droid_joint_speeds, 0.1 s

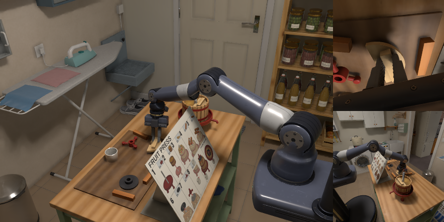R joints 17 82 31 14 74 58, 678 -129 48, -4 25 -97, -98 -19 0, 17. Torso joints 585. Base. Camera 127 928 942, 36 -77 -52, -91 -40 -3

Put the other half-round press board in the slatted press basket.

[0.02, -0.12, -0.15, -0.12, 0.42, -0.57, 1.00, 0.000, 0.000, 0.000, 0.00]
